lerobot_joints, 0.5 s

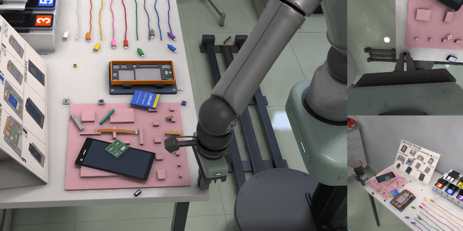R joints -24 28 10 112 -8 41 31, 437 255 10, 0 0 -100, 14 -99 0, 6. Torso joints 414. Camera 645 898 918, -13 -68 -72, -99 10 8
{"j1.pos": -24.4, "j2.pos": 27.5, "j3.pos": 10.4, "j4.pos": 111.9, "j5.pos": -7.7, "j6.pos": 41.2, "j7.pos": 31.3, "grip.pos": 6, "t1.pos": 414.3}

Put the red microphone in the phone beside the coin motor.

{"j1.pos": -19.7, "j2.pos": 23.2, "j3.pos": 13.1, "j4.pos": 111.4, "j5.pos": -6.6, "j6.pos": 46.6, "j7.pos": 20.9, "grip.pos": 7, "t1.pos": 414.3}
